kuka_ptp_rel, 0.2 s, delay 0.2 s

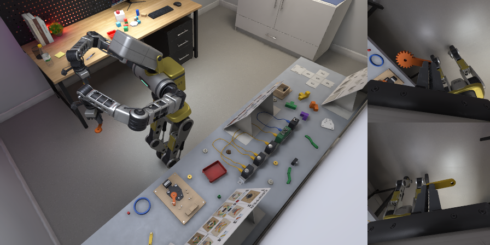R joints 124 60 -98 112 -66 104 47, 371 -259 347, 0 0 -100, 10 -99 0, 4. L joints 113 21 -90 88 112 -98 28, 432 50 343, 0 0 -100, -65 -76 0, 4. Torso joints 436. Base. Camera 531 984 1303, -35 -52 -78, -79 61 -5

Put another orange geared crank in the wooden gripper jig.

R: GRIP(0.0)
L: GRIP(0.0)
SET_base({forward 12.0, left 0.0, turn_left 0.00})
